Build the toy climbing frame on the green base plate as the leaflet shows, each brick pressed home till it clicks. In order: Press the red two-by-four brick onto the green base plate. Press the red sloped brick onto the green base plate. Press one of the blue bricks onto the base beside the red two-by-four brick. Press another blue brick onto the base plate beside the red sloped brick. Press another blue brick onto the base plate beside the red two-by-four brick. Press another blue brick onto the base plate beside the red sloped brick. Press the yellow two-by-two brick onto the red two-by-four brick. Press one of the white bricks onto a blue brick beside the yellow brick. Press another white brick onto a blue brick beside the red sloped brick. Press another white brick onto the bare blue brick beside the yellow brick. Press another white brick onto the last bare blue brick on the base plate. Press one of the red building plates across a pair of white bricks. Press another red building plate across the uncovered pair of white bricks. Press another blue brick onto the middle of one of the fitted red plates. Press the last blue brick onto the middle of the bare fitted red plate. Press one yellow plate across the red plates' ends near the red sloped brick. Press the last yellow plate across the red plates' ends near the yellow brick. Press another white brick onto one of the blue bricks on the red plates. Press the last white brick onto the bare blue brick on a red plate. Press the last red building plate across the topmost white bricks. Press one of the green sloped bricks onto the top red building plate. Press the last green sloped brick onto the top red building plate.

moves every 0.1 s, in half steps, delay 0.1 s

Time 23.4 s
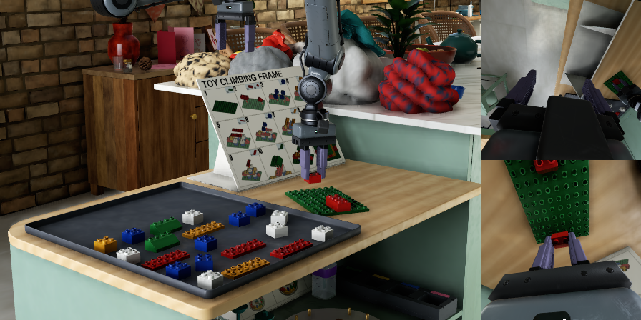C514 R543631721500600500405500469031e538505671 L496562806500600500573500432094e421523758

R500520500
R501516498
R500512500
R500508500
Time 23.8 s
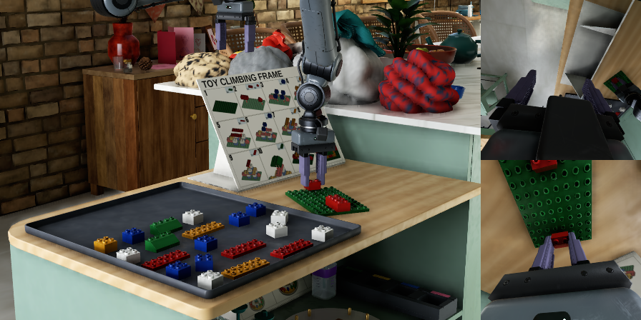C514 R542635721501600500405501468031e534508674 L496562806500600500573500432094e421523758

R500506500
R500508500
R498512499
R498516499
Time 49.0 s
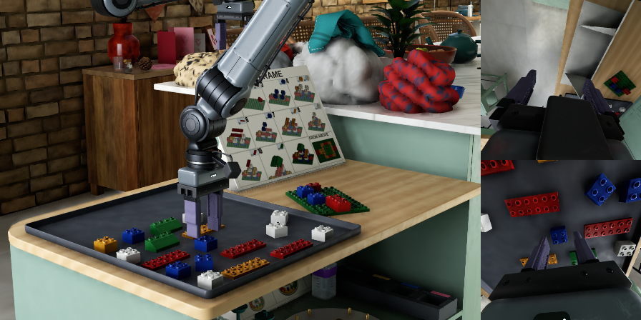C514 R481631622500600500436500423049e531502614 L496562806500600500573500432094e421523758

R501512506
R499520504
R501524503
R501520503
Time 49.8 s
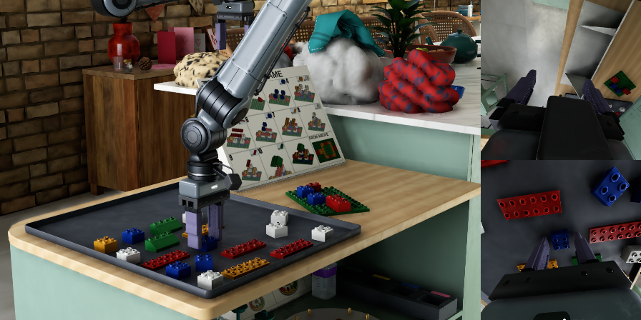C514 R481637623500600500436500423049e529506616 L496562806500600500573500432094e421523758

R499500502500500500472
hold
hold
hold
hold
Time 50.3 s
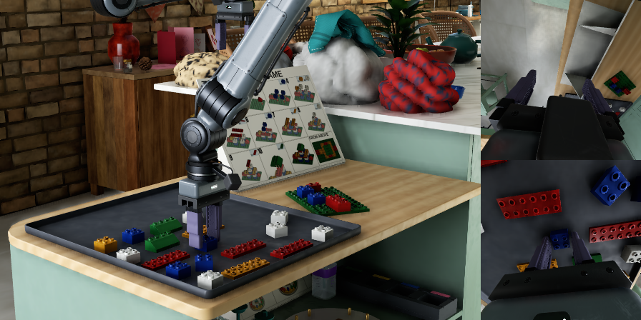C514 R481637623500600500436500423033e529506616 L496562806500600500573500432094e421523758

hold
R500496500
R500482500
R505468503500502500500
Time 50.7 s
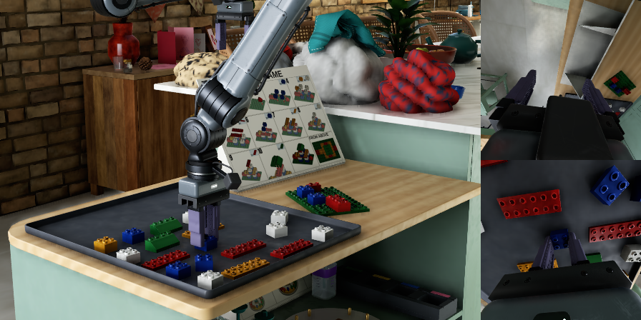C514 R481636623500600500436500423031e529506616 L496562806500600500573500432094e421523758

R526462522501506498500
R547462548501510498500
R563472567500512500500
R572484575499514502500e533472515
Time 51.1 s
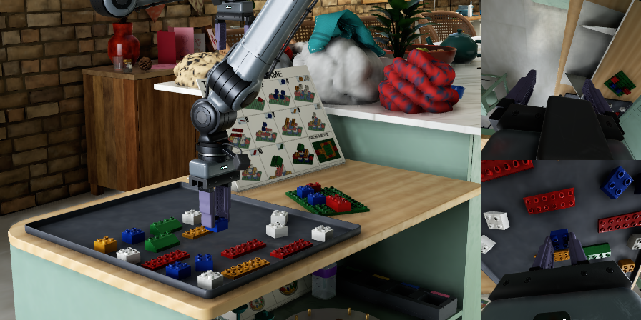C514 R490627633500600500431501428031e536497614 L496562806500600500573500432094e421523758

R576490577499516502500e530480523
R576492577500516500500e523486523
R577494576500516500500e519490525
R576496577500516500500
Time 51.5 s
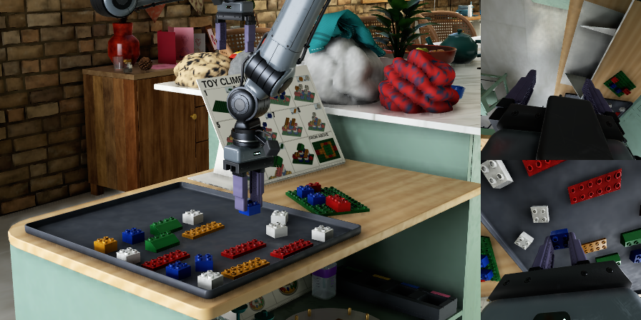C514 R505626648500600500423500436031e541494617 L496562806500600500573500432094e421523758

R576496580500516500500
R576498577500516500500
R576498577500514500500
R576498577498514499500
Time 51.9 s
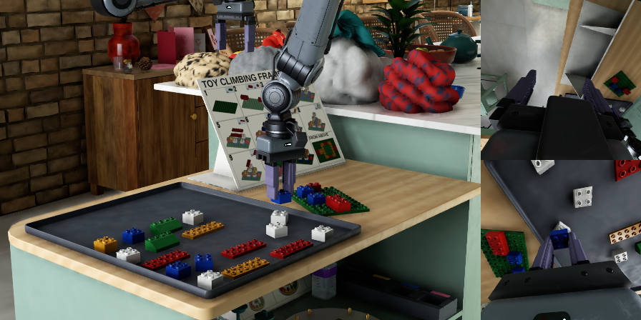C514 R524625667500600500415500447031e544494626 L496562806500600500573500432094e421523758

R574500579498516499500e512510554
R573500578500516500500e510510557
R576502577500516500500e505512557
R575504575500516500500e502514562
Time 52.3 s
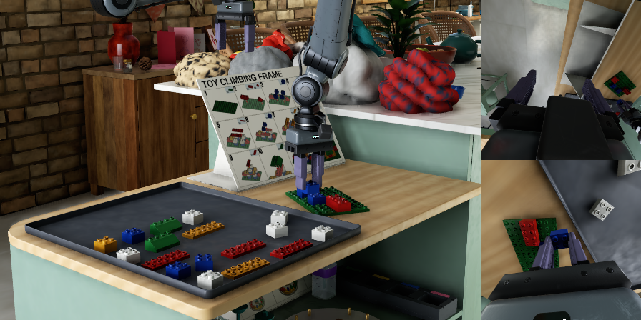C514 R539625683500600500410500456031e546495635 L496562806500600500574500432094e421523758

R574504576500514500500
R570506571500514500500
R552512555501510498500
R533518534501506498500
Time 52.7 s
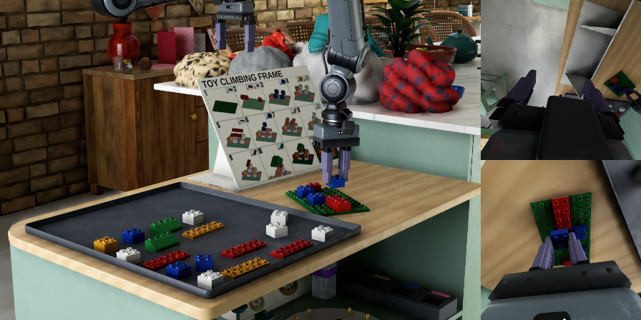C514 R555627700500600500406500467031e545500652 L496562806500600500574500432094e421523758

R514516514
R505508503
R501504498
hold
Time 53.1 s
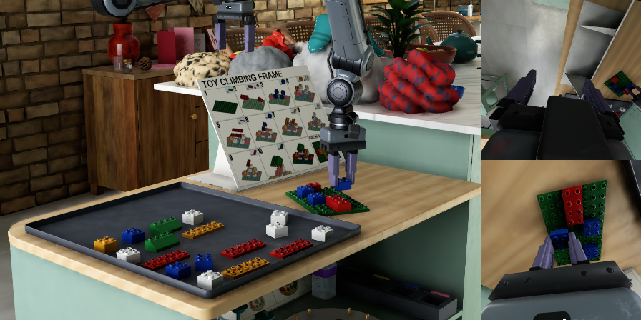C514 R558629702500600500405500468031e543502656 L496562806500600500573500432094e421523758

hold
hold
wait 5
R500508500
R500516500498502499500
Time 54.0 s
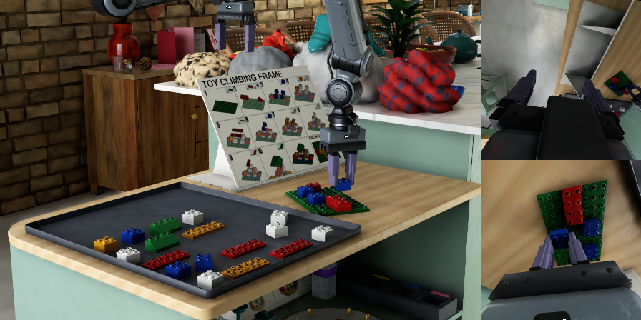C514 R557629702500600500405500468031e543502656 L496562806500600500573500432094e421523758

R499520502
R500520500500500500500
R501516498
R501512498
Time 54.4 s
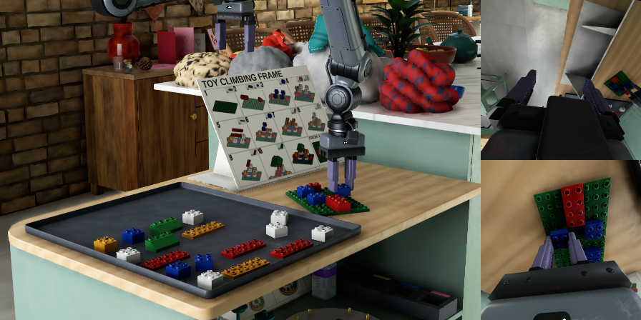C514 R557633702500600500405500469031e541505659 L496562806500600500574500432094e421523758

R500508500
R497508501
R498510499
R499512497
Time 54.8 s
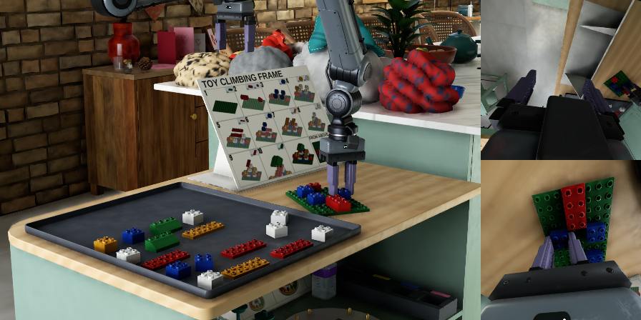C514 R557635702500600500405500469031e539506661 L496562806500600500573500432094e421523758

R499514497
R499516497
hold
hold
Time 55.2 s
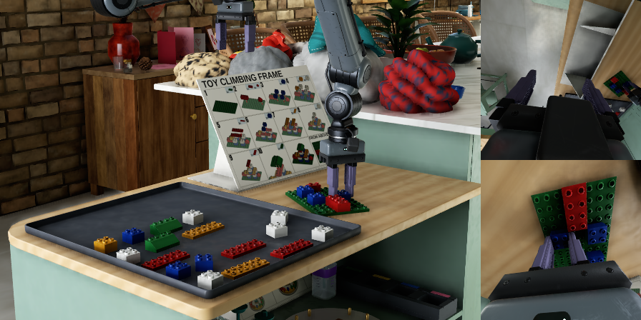C514 R557636702500600500405500469031e539507661 L496562806500600500573500432094e421523758

R499508497
R500500500
hold
hold
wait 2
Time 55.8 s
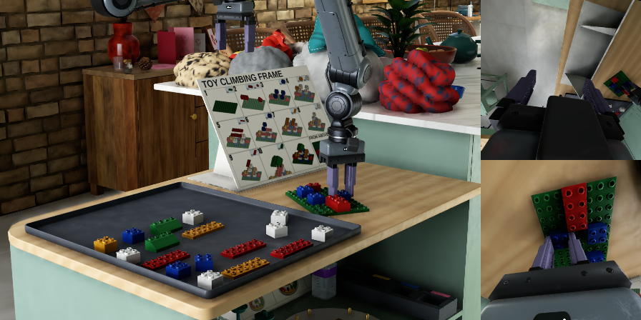C514 R557636702500600500405500469031e539507661 L496562806500600500574500432094e421523758

R500500500500500500518
hold
hold
hold
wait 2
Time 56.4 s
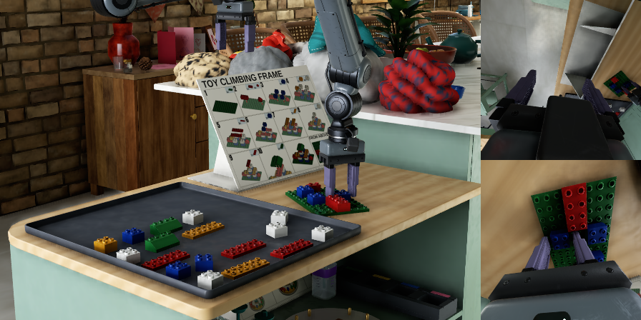C514 R557636702500600500405500469049e539507661 L496562806500600500573500432094e421523758

R500490500
R500476500
R491468482500502500500
R468468452500504500500e528470430
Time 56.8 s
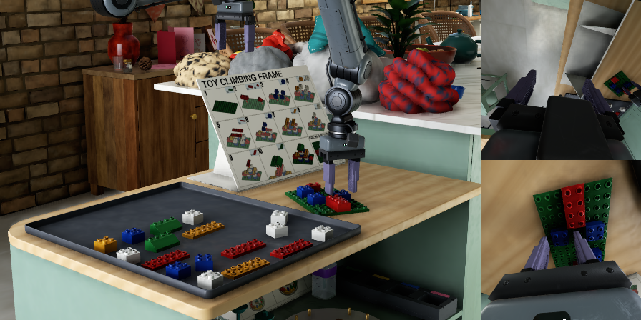C514 R557633702500600500405500469049e540505659 L496562806500600500574500432094e421523758

R449474425500504500500e524470415
R440482417500504500500e512474414
R439486418500506500500
R439490418500506500500
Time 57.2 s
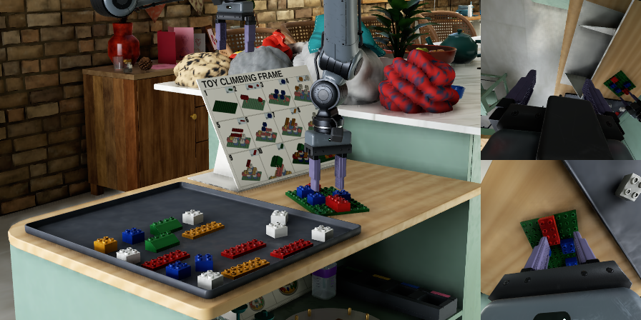C514 R544627683501600500404500473049e545497637 L496562806500600500573500432094e421523758

R440494417500506500500
R440494414
R439494415502504501500
R439496415501506503500e493480449
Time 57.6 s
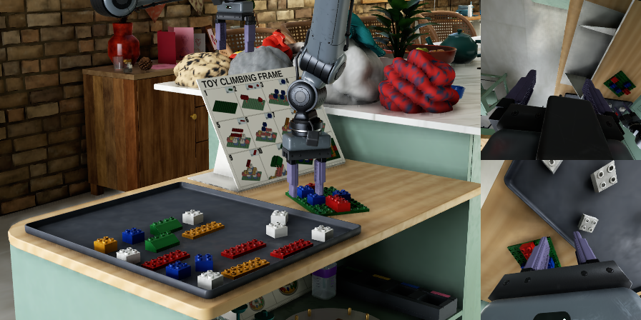C514 R530625664501600500403501477049e543493622 L496562806500600500574500432094e421523758

R440498417499506502500e492482458
R440498417500506500500e487484458
R440498414500506500500
R439500415500506500500
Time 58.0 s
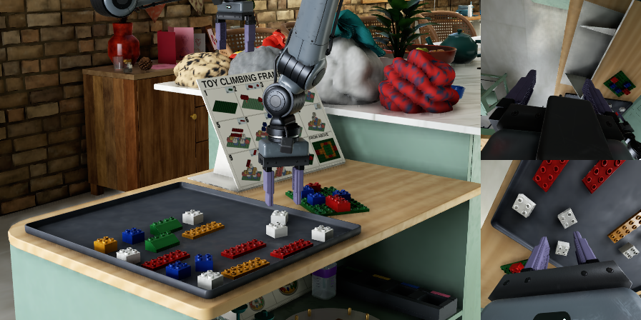C514 R517625645500600499402500481049e541489613 L496562806500600500573500432094e421523758

R440500417
R439500415500504500500
R440502417500506500500
R439504415500506500500
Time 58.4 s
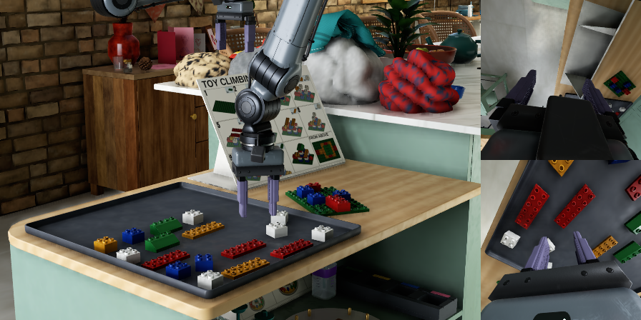C514 R503625626500600499401500485049e537488605 L496562806500600500573500432094e421523758

R442504415500506500500e480510484
R440506417502506501500e477516487
R439508418503506499500e471522485
R438510417500506500500
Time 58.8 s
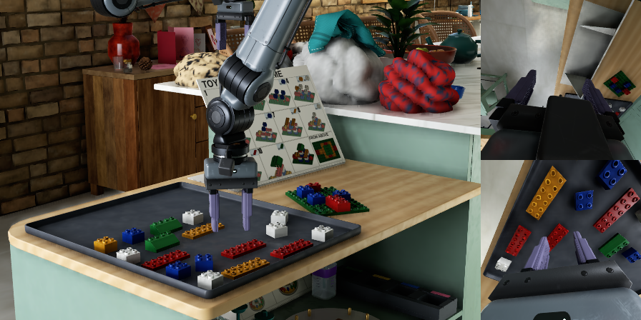C514 R490626607500600500401500490049e531492602 L496562806500600500573500432094e421523758

R448516427
R464522447500502500500
R477520470500502500500
R491512489
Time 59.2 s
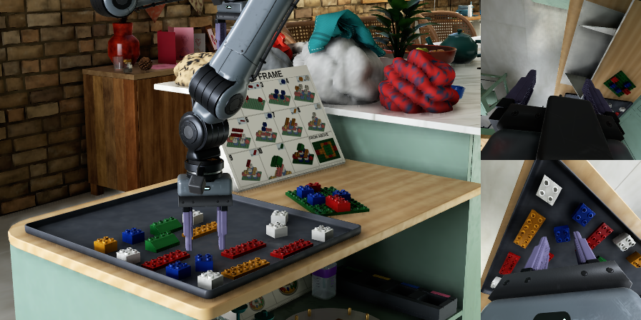C514 R482630595500600500400500492049e525496600 L496562806500600500573500432094e421523758

hold
hold
hold
R502506504500502500500
R504512505
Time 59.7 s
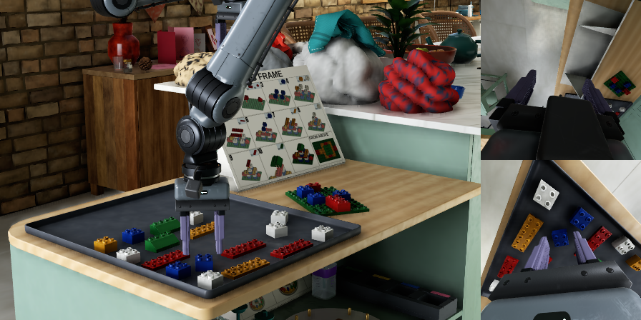C514 R481631595500600500400500492049e524498600 L496562806500600500573500432094e421523758

R502520504
R501526503
R502520501
R500512500500502500500
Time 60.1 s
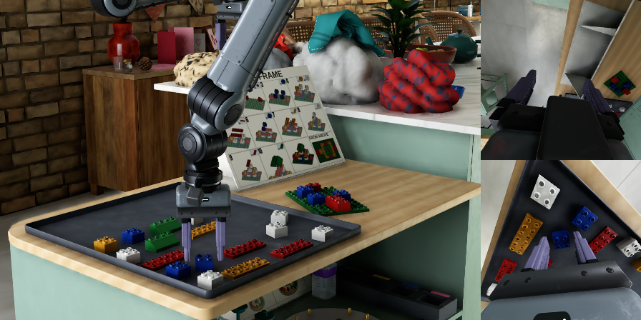C514 R482636596500600500400500493049e522501602 L496562806500600500573500432094e421523758

hold
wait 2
R502500501
hold
hold
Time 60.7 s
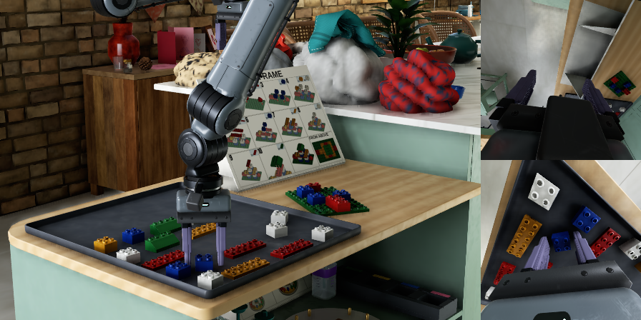C514 R482637596500600500400500494049e521502602 L496562806500600500573500432094e421523758

R500500500500500500472
hold
hold
hold
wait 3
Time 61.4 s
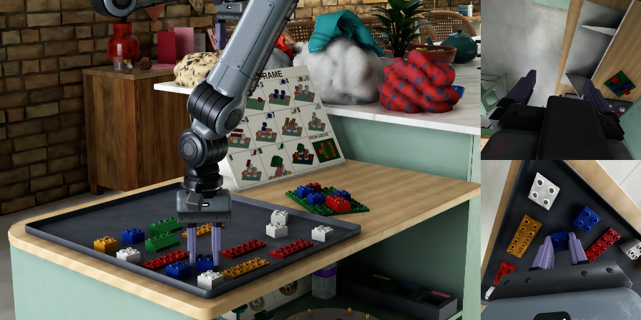C514 R482637596500600500400500494031e521502602 L496562806500600500573500432094e421523758

hold
R500492500
R500476500
R510466514500498500500
R524462540
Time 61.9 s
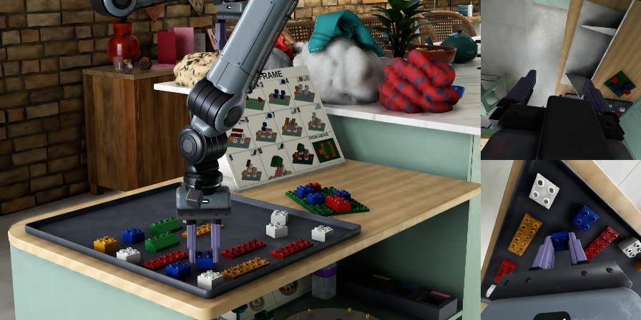C514 R482633596500600500400500494031e524498601 L496562806500600500573500432094e421523758

R537468566500496500500
R547480580500494500500e539474517
R552488588500494500500
R553492589500494500500
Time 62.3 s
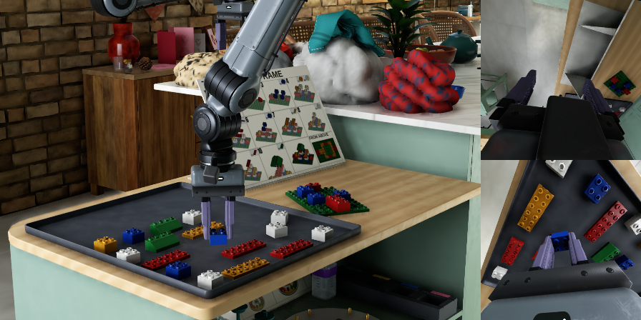C514 R489627609500600500400500491031e530493602 L496562806500600500573500432094e421523758

R552494588500496500500
R553496589500496500500
R553496589500494500500
R553496589500494500500e523502535
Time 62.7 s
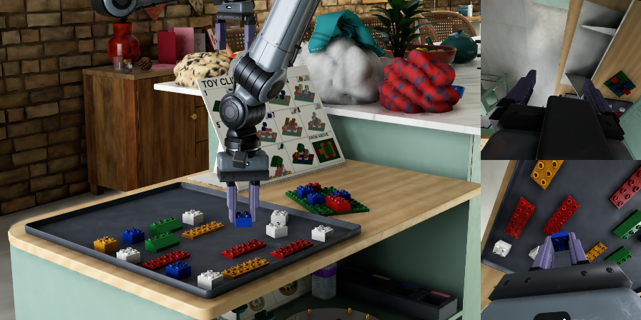C514 R503626631500600500401500486031e537490608 L496562806500600500573500432094e421523758

R553496589500494500500
R552498591500494500500
R552498588500496500500
R553498589500496500500
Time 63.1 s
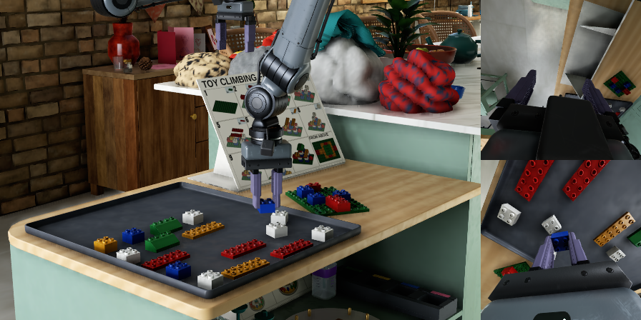C514 R513625649500600500402500482031e540491614 L496562806500600500573500432094e421523758

R552498591500494500500
R552500591500494500500e515516556
R553500589500494500500
R553500589500496500500
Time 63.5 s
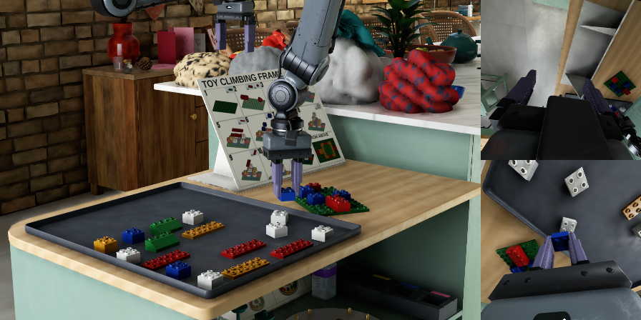C514 R525625669500600500402500478031e543495625 L496562806500600500573500432094e421523758

R552502588500496500500
R552502588500494500500
R553502589500494500500
R555502590500494500500
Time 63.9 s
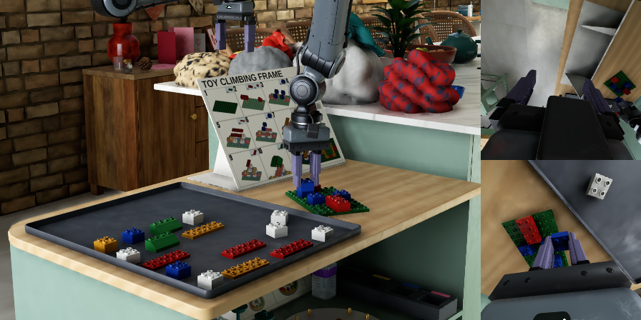C514 R538625691500600500404500474031e544500642 L496562806500600500574500432094e421524758

R552504588498494499500e496512589
R550506587498496499500e491508593
R543508572500496500500
R530514549500496500500
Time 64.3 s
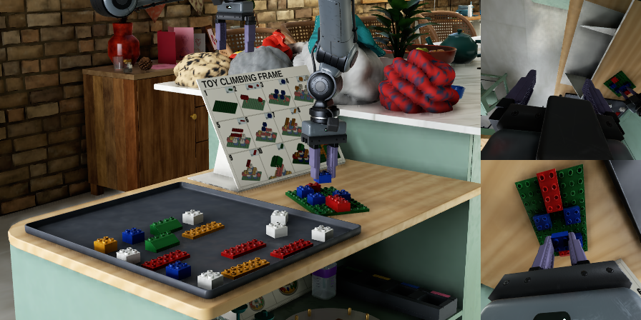C514 R550626711500600500405500470031e542503662 L496562806500600500574500432094e421523758

R517516526
R505512511
R502506501
hold
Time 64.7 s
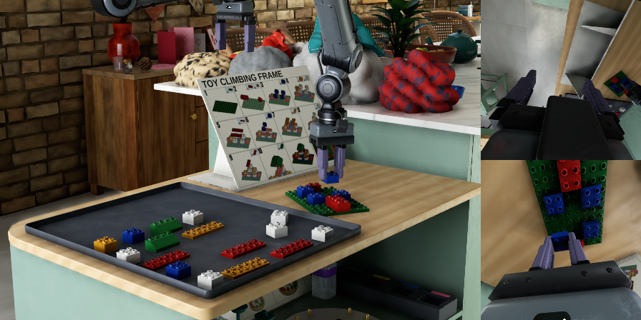C514 R552629716500600500405500469031e539505667 L496562806500600500573500432094e421523758

hold
hold
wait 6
R500508500
R500516500501500498500
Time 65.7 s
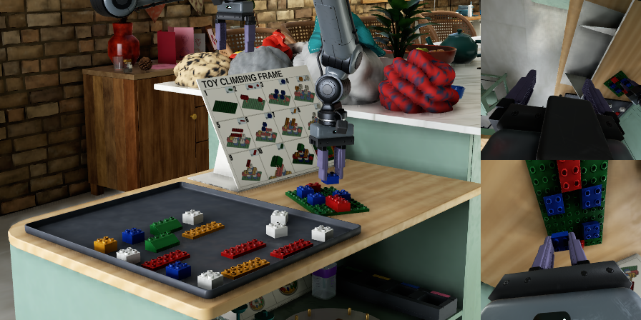C514 R553629716500600500405500469031e539505668 L496562806500600500573500432094e421523758

R498520499
R498520499
R499516502
R499512502
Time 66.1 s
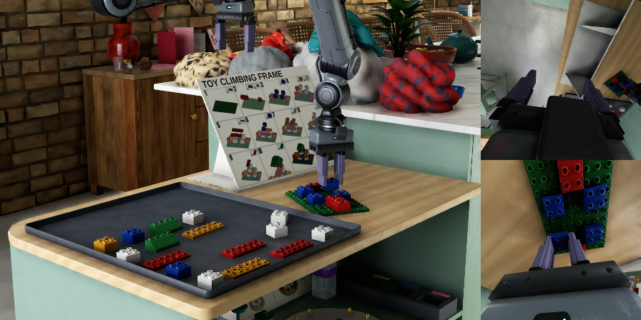C514 R553633716500600500405501469031e537507669 L496562806500600500573500432094e421523758

R500508500
R501506498
R501508498
R498512499
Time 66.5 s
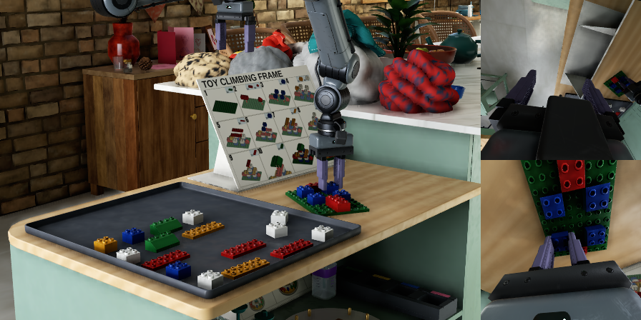C514 R553635716500600500405500469031e535508671 L496562806500600500573500432094e421523758

R498516499
R497516498
R497516498
R497514498
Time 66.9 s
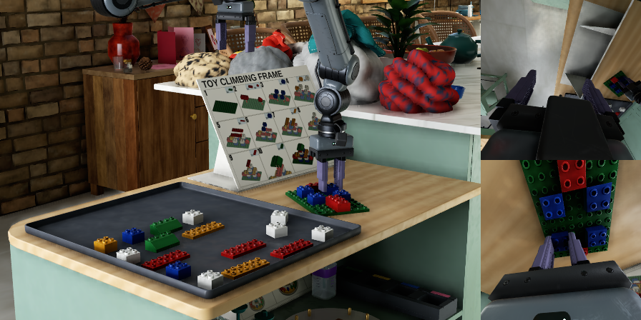C514 R553636716500600500405500469031e534509672 L496562806500600500573500432094e421523758

R498508499
R498502499
R500500500
hold
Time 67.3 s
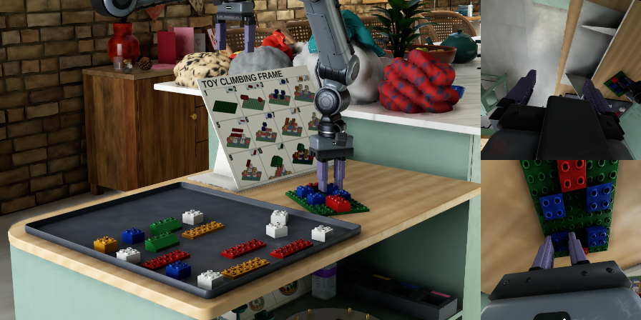C514 R553636716500600500405500469031e534509672 L496562806500600500574500432094e421524758

hold
R500500500500500500518
hold
hold
hold
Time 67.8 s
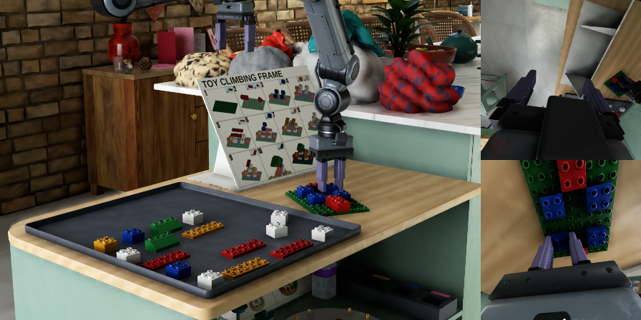C514 R553636716500600500405500469047e534509672 L496562806500600500573500432094e421523758

hold
hold
R500498500
R500486500
R495472497
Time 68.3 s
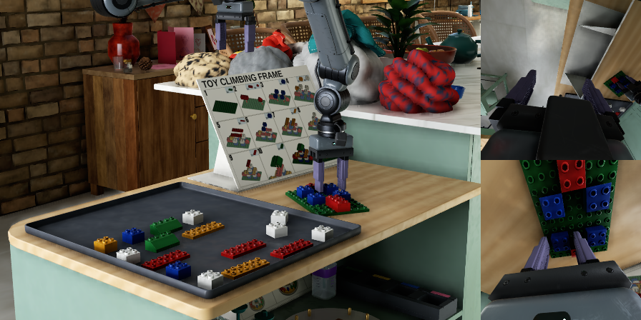C514 R552635716500600500405500469049e535508670 L496562806500600500573500432094e421523758

R471468475500508500500
R441472451499514502500
R424480437499518502500e520488420
R420484436500520500500
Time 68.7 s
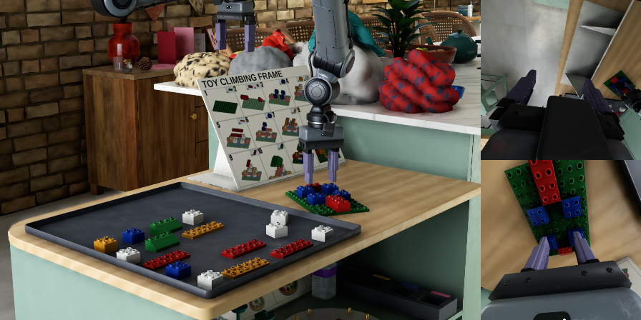C514 R541629707500600500403500478049e541505655 L496562806500600500573500432094e421523758

R419488438500520500500
R420492436500520500500
R420494436502520501500
R420496436502518501500
